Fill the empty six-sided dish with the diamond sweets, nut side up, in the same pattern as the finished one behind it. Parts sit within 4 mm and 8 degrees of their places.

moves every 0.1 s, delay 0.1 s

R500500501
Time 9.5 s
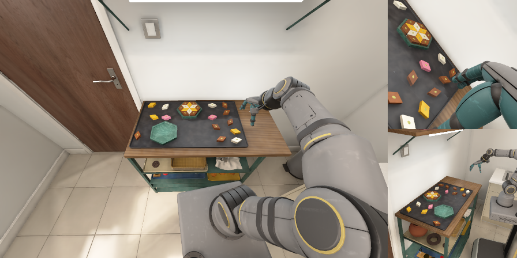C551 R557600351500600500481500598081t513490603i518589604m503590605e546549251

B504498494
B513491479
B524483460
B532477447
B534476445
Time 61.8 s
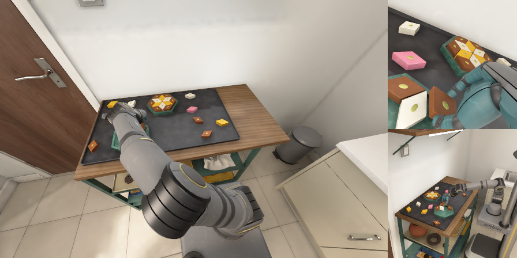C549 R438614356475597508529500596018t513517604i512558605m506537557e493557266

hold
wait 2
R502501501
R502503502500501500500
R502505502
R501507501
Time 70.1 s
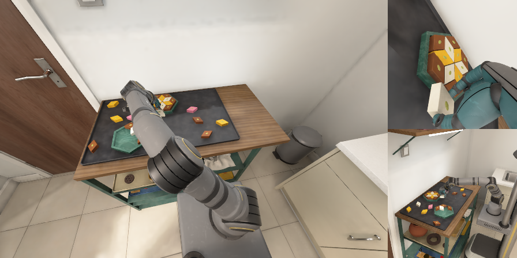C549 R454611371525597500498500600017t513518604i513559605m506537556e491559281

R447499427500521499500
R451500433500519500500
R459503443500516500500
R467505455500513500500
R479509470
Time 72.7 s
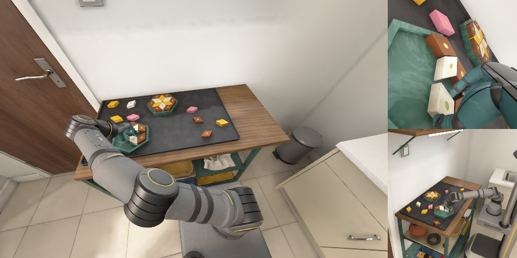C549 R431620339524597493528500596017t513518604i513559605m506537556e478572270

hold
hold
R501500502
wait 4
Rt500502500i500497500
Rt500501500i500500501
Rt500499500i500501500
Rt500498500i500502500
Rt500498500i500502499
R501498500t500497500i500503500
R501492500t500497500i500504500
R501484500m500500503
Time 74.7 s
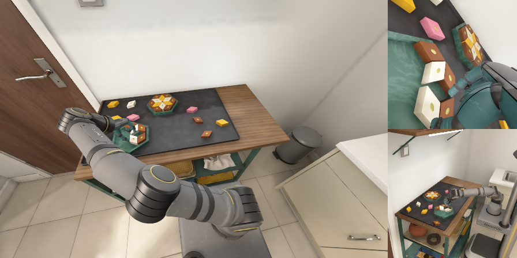C549 R431612339524597493528500596025t513513604i513565605m506537561e479571271

hold
hold
R501498501
hold
hold
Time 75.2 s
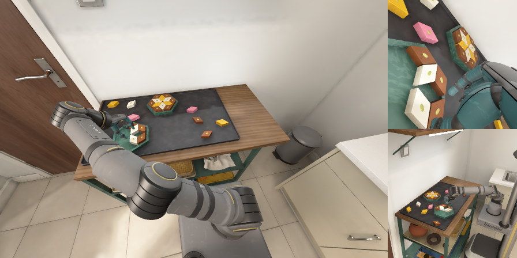C549 R431608339524597493528500596026t513513604i513566605m506537562e480570273

hold
B500506500
B500515500
B500527500
B500538500
B500548500
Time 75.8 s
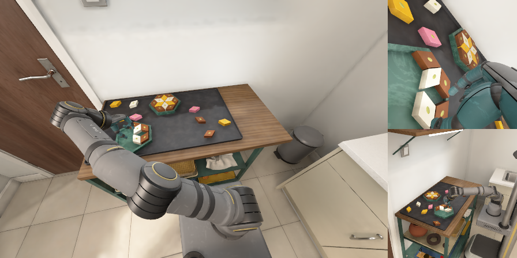C551 R426614334524597493528500596026t513513604i513566605m506537562e474576267

B500556499
B500563499
B500568499
B500571500
B500571500
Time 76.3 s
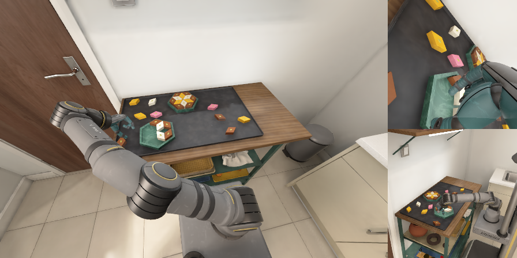C551 R427611337524597493528500596026t513513604i513566605m506537562e475573270

B500571500
B500568499
B500563499
B500556500
B500548500
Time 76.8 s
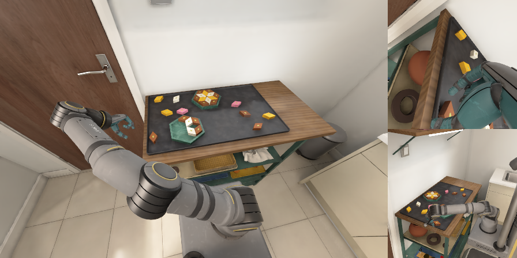C551 R430611335524597493527500596026t513513604i513566605m506537562e479573268

B500539500
B500528500
B500516500
R502500500500500500500
hold
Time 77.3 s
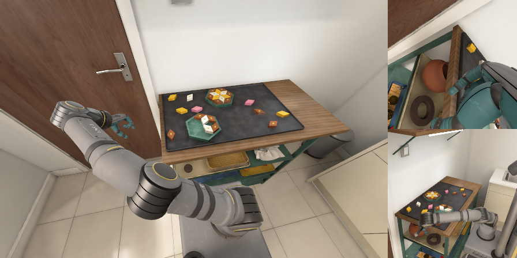C550 R432609339524597493528500596026t513513604i513566605m506537562e480571272

hold
hold
R500500501
hold
R501499501
hold
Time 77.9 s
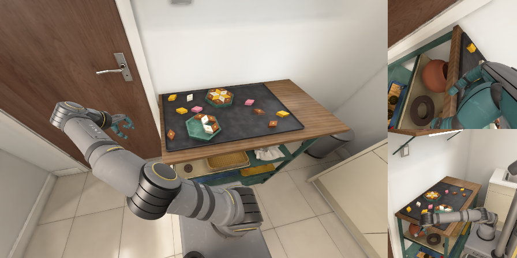C550 R432609339524597493528500596026t513513604i513566605m506537562e480571271

hold
R505500505500499501500t500496500i500504500
R509501511500497501500t500492500i500508500
R517501521500494502500
R525502531501491503500
R534503543501488504500
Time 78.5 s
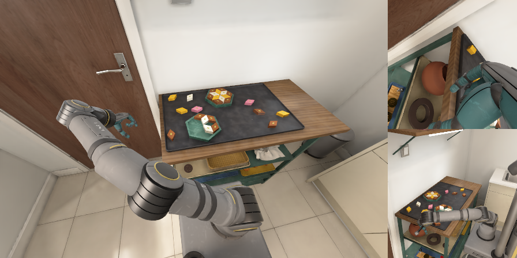C550 R434609342523597494525500597036t513507604i513573605m506537562e481569271

R543504554501485505500
R550505563501482506500
R556505570501480506500
R559506573501479507500
R560506575500479507500
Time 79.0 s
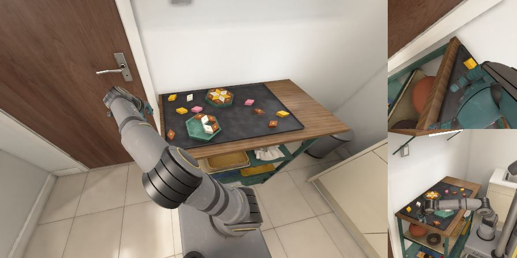C550 R451611363518598499504501600037t513505604i513574605m506537562e491560274

R560506576500478507500
R561505577500478507500
R561504577500478507500
R561504577499479507500
R558504573499480507500
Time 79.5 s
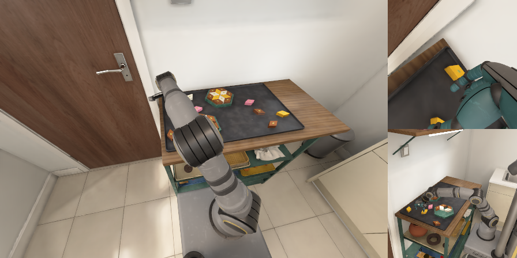C550 R473614392509600501476501597037t513505604i513574605m506537562e502556291

R554504568499481507500
R546504558499484507500
R538503547499487506500
R528502534499490504500
R520501523499493503500
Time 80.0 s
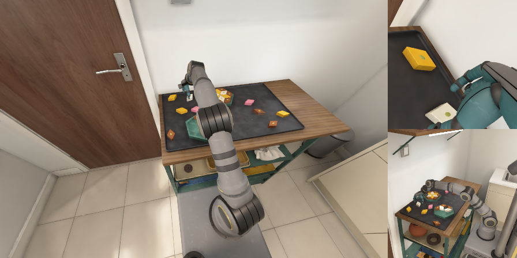C550 R490615414502600500455501590037t513505604i513574605m506537562e514565313

R512501514
R506500507500498501500
hold
hold
R500500500
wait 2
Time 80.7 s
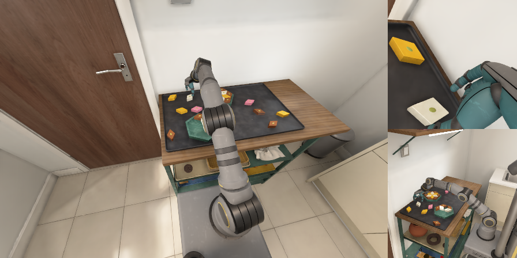C550 R494616419500600500451500587037t513505604i513574605m506537562e518572320

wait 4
R500506499t500506500i500495500
R500512499
R500518500t500506500
R500519500500501500500t500505500i500495500
R500517500i500495500
